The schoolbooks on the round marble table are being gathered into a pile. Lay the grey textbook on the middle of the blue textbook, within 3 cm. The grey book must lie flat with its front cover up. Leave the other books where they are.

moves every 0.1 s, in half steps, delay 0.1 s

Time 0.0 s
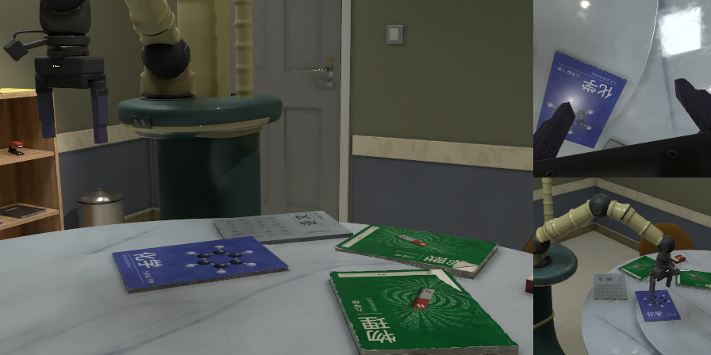C512 R426536496500600500414500551110e429447568

hold
Re490500500
Re475502502
Re467504502
Re465506502
Re465508502
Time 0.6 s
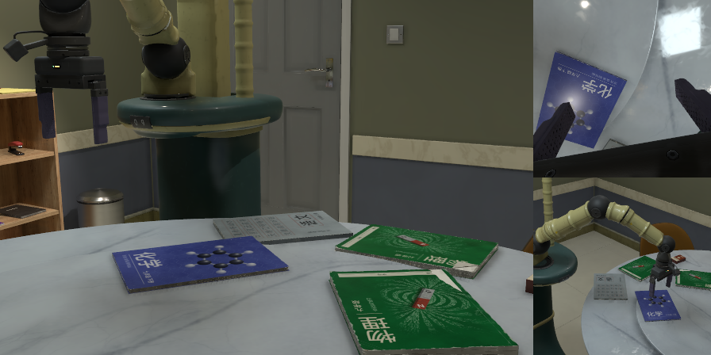C512 R426536496500600500414500551110e425447568

Re463510502
Re463510502
Re463512502
R502500502e464514500
Re464516500
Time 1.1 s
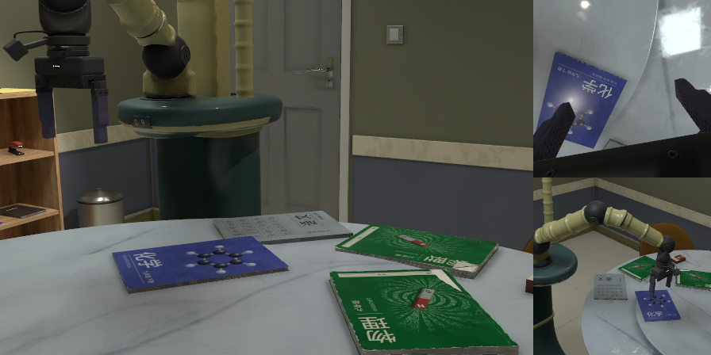C512 R426536496499600500414500551110e415450569

Re465518500
Re466522498
R512502512500496502500
R531510534498490510500e506480511
R551514556497484518500e527460519
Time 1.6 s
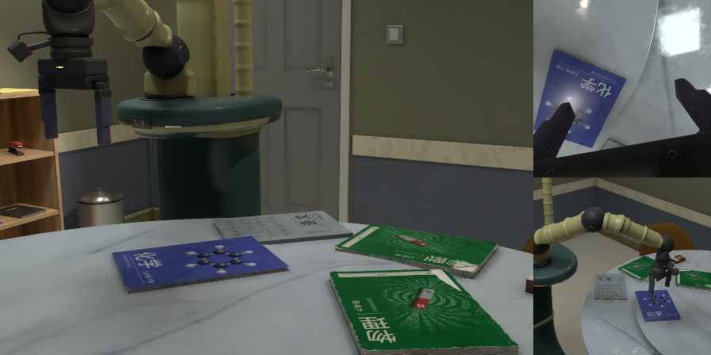C512 R428537498498600499413498550110e407454569

R563516570496480522500e547450520
R568518577496478524500e562450519
R570520577495478526500e570458516
R572520578495478526500e577466514
R572520578497478526500e579474510
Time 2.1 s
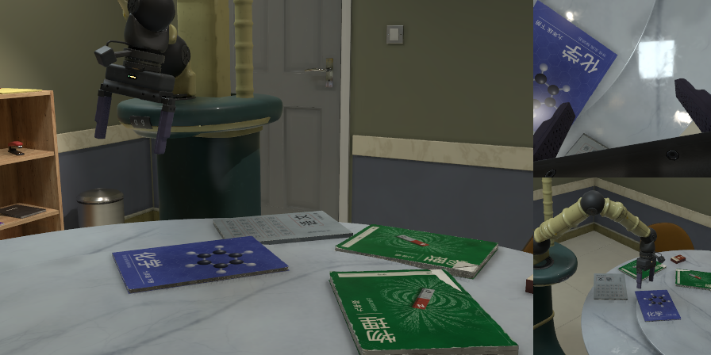C512 R445542517477597493408480533110e420442574

R570520577497478526500e582482506
R570520577495478526500e584490505
R572518578495478526500e587498503
R572518578497478526500
R572520576497478526500
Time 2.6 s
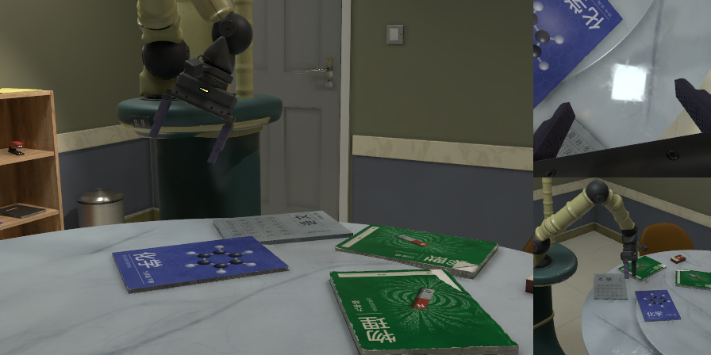C512 R464548538457588482410459515110e443437576

R572520576495478526500
R572518576495476526500
R572518578497476526500e601536506
R572518576497478526500e602544510
R572518576495478526500e606548519
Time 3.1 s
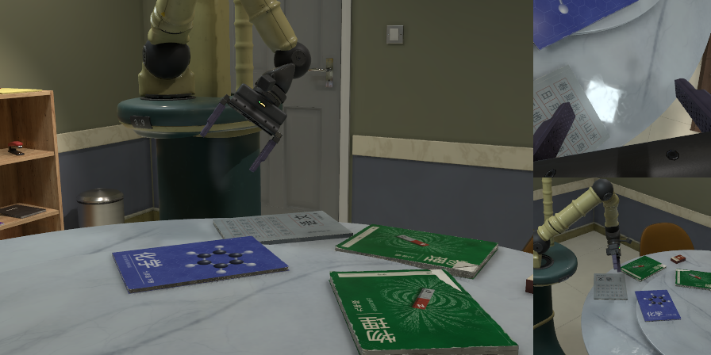C512 R484553559442575467421439498110e470444577

R574520576495478526500
R574520574495478526500
R572522574495478526500
R572526574495478526500
R572530574495478526500e592574555
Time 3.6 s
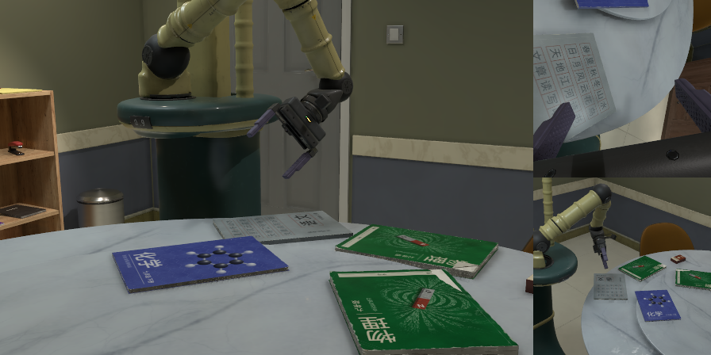C512 R504558579435558451440421487110e500458586

R571532571498478524500e585578560
R571534569498476524500e581580571
R571538569495476526500e574584578
R569544569495476526500e567594583
R568548565495476526500e556596585
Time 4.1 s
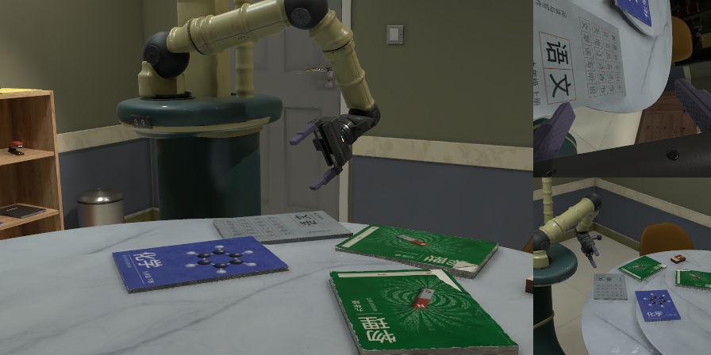C512 R524568598435540436464409480110e523480604

R559546557496480522500e540594570
R549544547497482518500e524590547
R532532528498488512500e510568522
R512514510e503536505
R502502500500498500500
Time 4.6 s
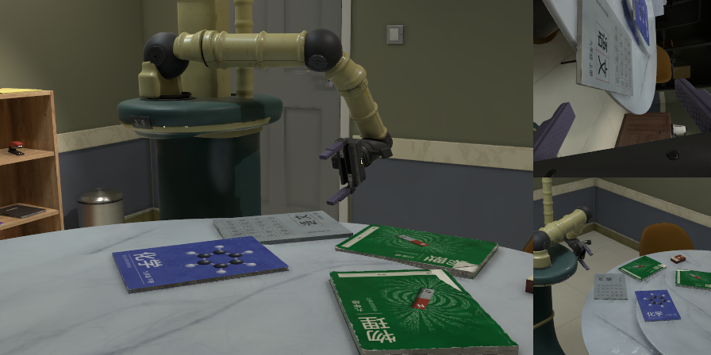C512 R537579611439527425483404479110e532504620

hold
hold
R495514485498500502500
R487528469495500503500e500516500
R477530455493500505500e500514500
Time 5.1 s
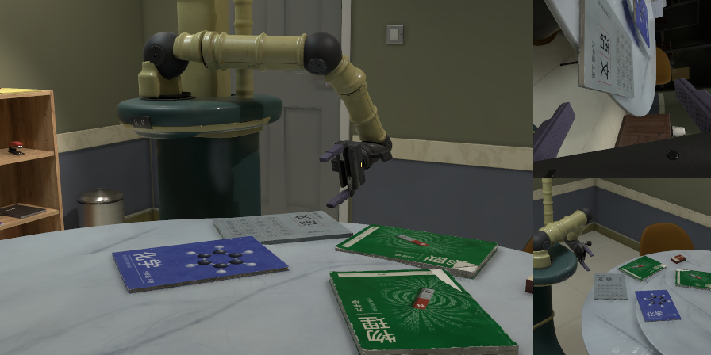C512 R536581608439526425484403480110e532506619

R470524452493500505500e496512487
R464518451495500503500e492506474
R464514453
R472508465
R478506476500500500474
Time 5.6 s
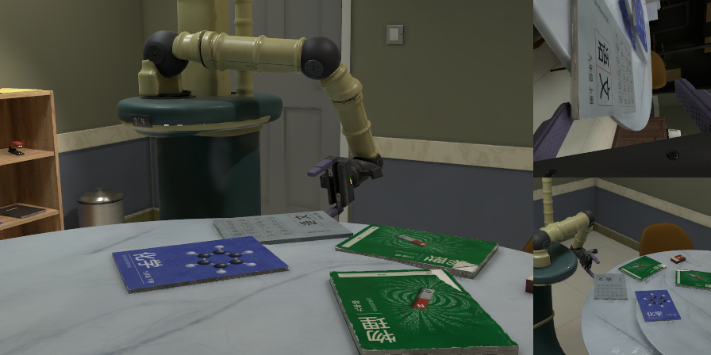C512 R527586596439521424487402484110e531508615

R492500490
R500494500500500500460
R503486505500500500473
R503482505500500500466
R502480502
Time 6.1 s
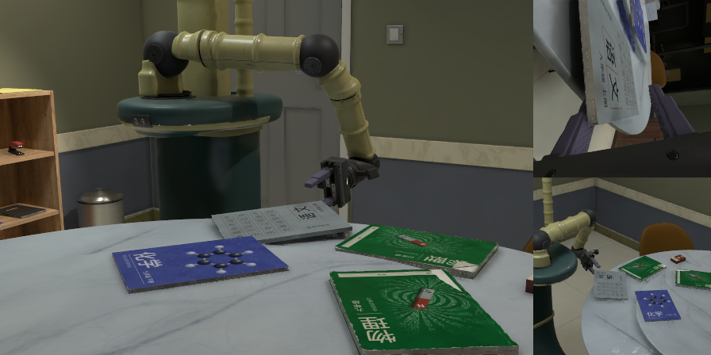C512 R526585594439521424487402484047e530507613

R502480502500500500464
R500478500
R498478500
R498486500
hold
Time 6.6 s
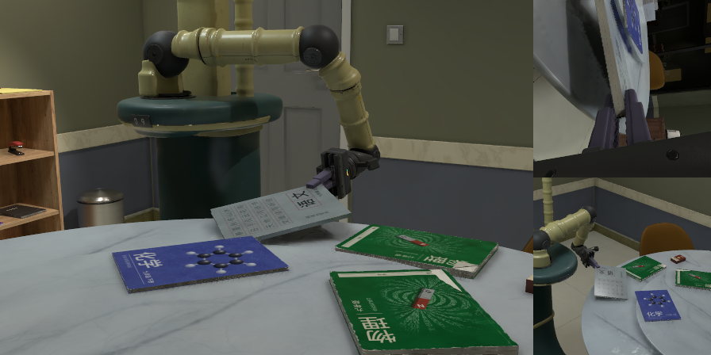C512 R526580594439522424486402483009e530501613

hold
R500470500497500504500
R499442496e498444512
R489420482496498501500
R474418465496496501500
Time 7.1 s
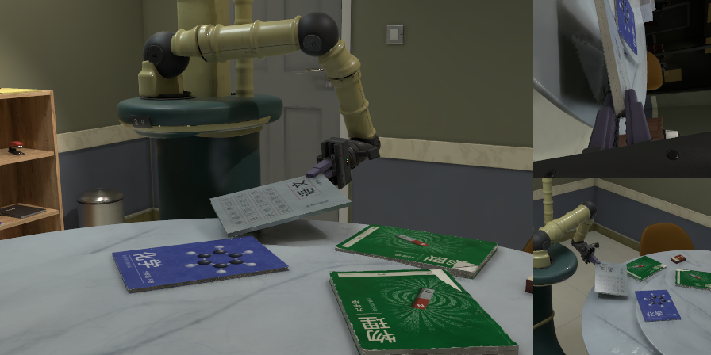C512 R526572593439522424486402483009e529495613

R456442437497492504500
R442472417497488504500
R437492410497486504500e467474445
R437498410498484502500e465484443
R435502407498484502500
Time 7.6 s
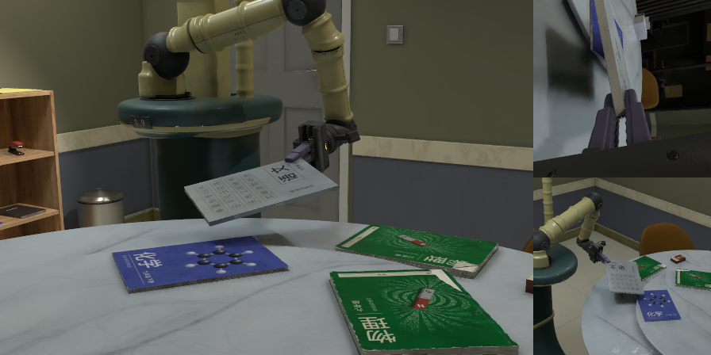C512 R512562574449522417489402481009e521478603

R435502409496484501500
R437502410495484503500
R437502410498484502500
R437502410498486502500e457498444
R440502414496490501500
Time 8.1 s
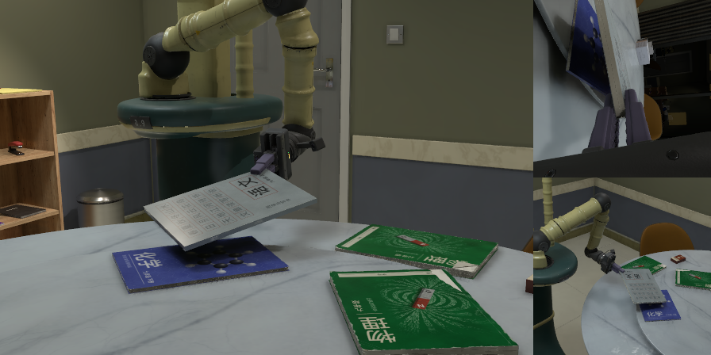C512 R495563549464522410492402479009e511474589

R449502430496494501500
R462500449496496501500
R481498472
hold
R500498500498500502500
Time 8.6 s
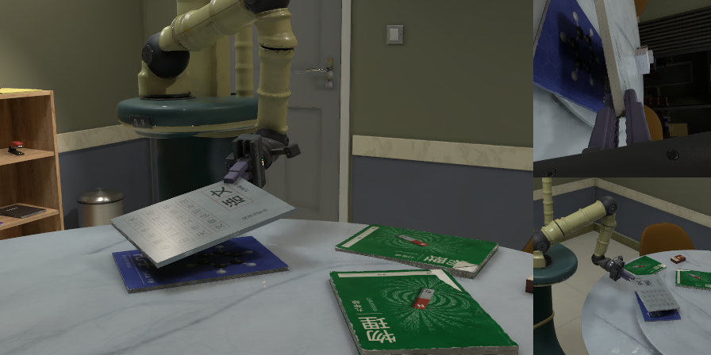C512 R485564535468521408493402480009e502474579

hold
R498498498
R497506483496500501500
R491514468
R488526463
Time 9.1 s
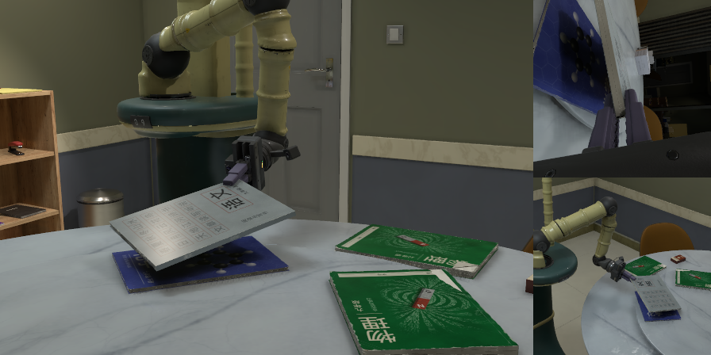C512 R485565532468521408493402480009e502475578

R491534470
R495532483
R499524494500500500540
R498512500500500500540
R500504500498500500531
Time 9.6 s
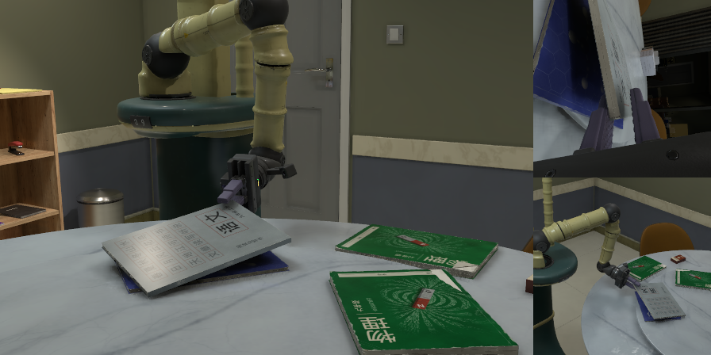C512 R483573527468522408493402479030e501482574

hold
hold
R500498502
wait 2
R500508502515500495500
R501516504532500489500
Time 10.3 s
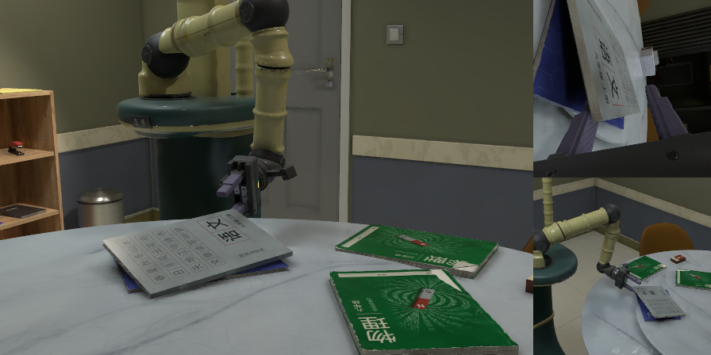C512 R483573526468521407493402480051e501484574

R503518507537500486500
R504520513535500488500
R508518522522500492500
R511514530509500497500
R514510537
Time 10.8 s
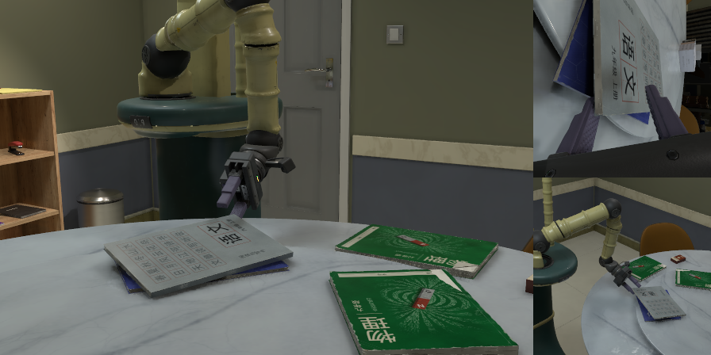C512 R484578529472548417484412455050e493473571

R513506539
R511502539
R513494541500500500516
R515472543
R516452546500500500534
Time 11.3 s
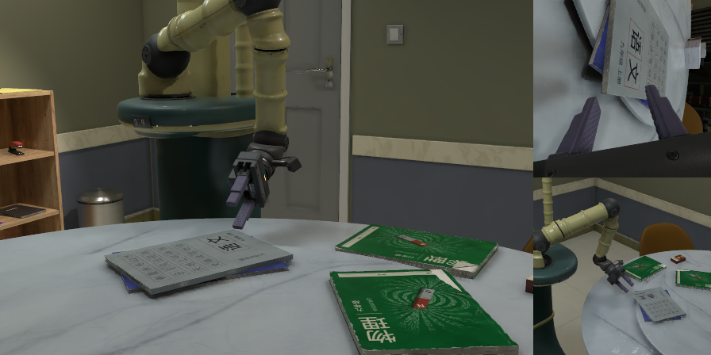C512 R487579540472548417485412454054e498475575

R514436545
R513432541500500500523
R511440530
R506452521
R504472511
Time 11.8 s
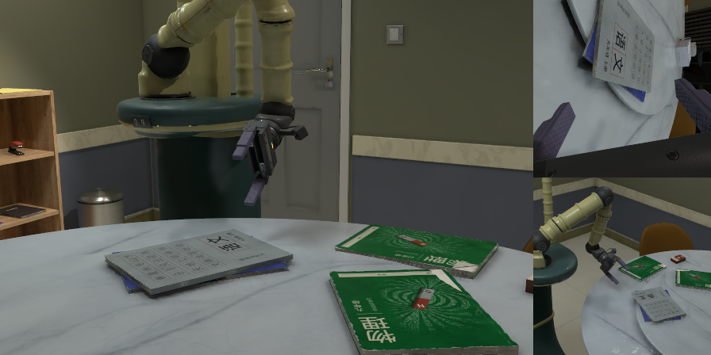C512 R491564551472548417484413454110e498460584

hold
hold
hold
hold
hold
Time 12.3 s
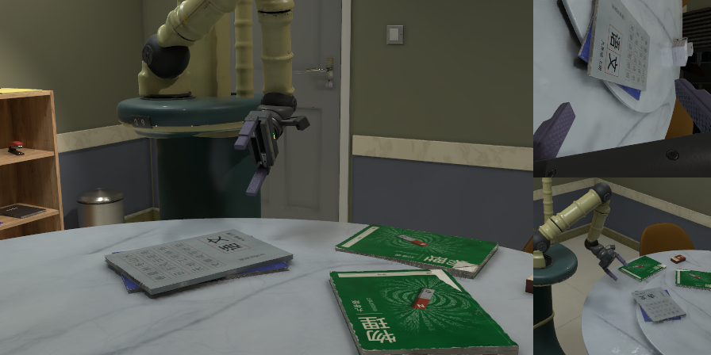C512 R492561552472548417485413454110e498456586

hold
hold
hold
hold
hold
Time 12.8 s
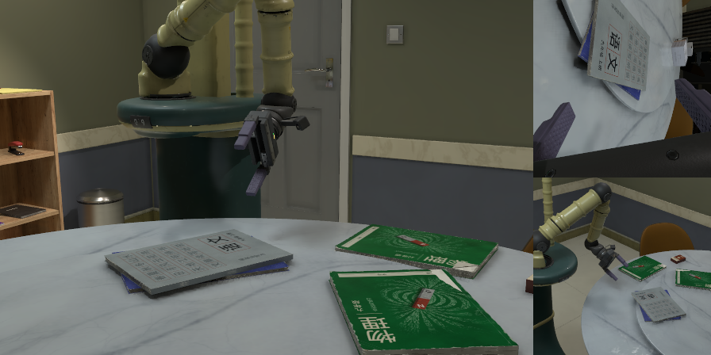C512 R492561552472548417485412454110e498456586

done
